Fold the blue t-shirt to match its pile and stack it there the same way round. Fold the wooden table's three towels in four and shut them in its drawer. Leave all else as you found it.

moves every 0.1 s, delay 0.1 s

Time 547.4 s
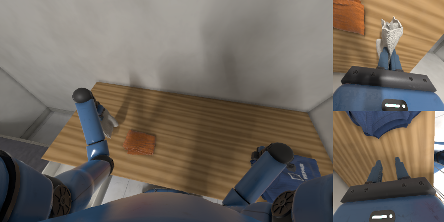C554 R613687298516598512466517407038e550658239 L397675358490599512402489513009e430649283 E503554

L463500482498498501500
L464501480498498501500
L464501479498499502500
L465500479498499502500
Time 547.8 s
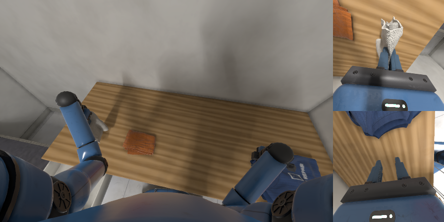C554 R613687298516598512466517407038e550658239 L380675351489599508401488511009e424649282 E503554

L466500478498498501500
L467500478498498501500
L468500478499498501500
L470500478499498501500
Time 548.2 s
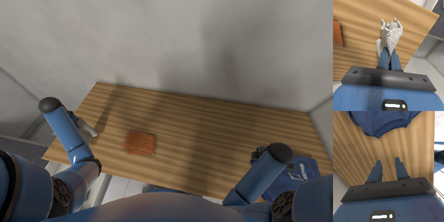C554 R613687298516598512466517407038e550658239 L365676341488599505401487510009e418648280 E503554

L471501477499498501500
L471501476500498501500
L472500475500497501500
L472500474500497501500
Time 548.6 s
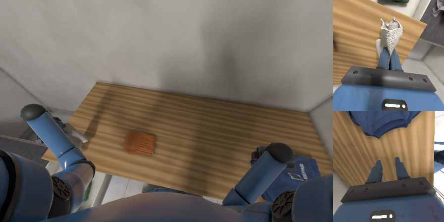C554 R613687298516598512466517407038e550658239 L352676331487599504401487508009e413647277 E503554

L472501473500498501500
L472502471500498501500
L473502470500497501500
L474502470
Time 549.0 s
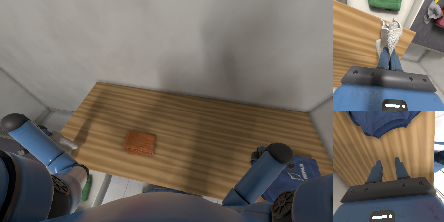C554 R613687298516598512466517407038e550658239 L339677319487599504401486505009e408647273 E503554

L475502469500498500500
L476502469500498501500
L478503470500498501500
L480503470
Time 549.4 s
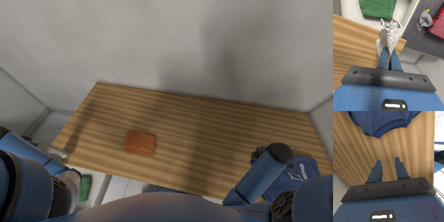C554 R613687298516598512466517407038e550658239 L328678306486599504401486502009e403646268 E503554

L481504469499499501500
L482508467
L483513465499499501500
L484518466498499502500
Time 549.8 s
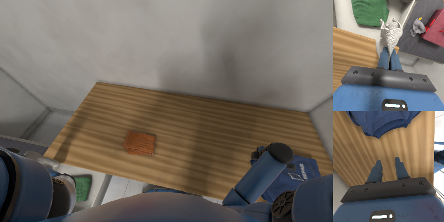C554 R613687298516598512466517407038e550658239 L319681292486599503401486502009e400645264 E503554

L486523470498500502500
L491526480499500502500
L496528490
L498530497
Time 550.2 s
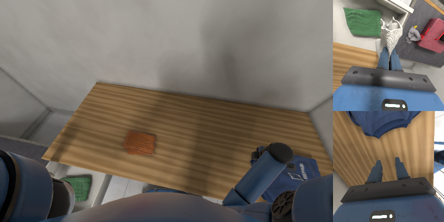C554 R613687298516598512466517407038e550658240 L313691279484599501401484502009e399645259 E503554

L499530500499500502500
L500526500
L501520500
L501511500
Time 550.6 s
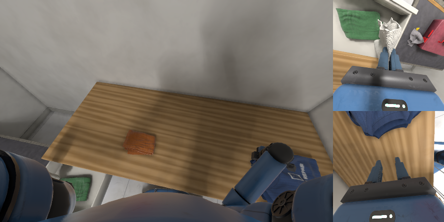C554 R613687298516598512466517407038e550658239 L313704278483598500402483503009e400646258 E503554

hold
hold
hold
hold
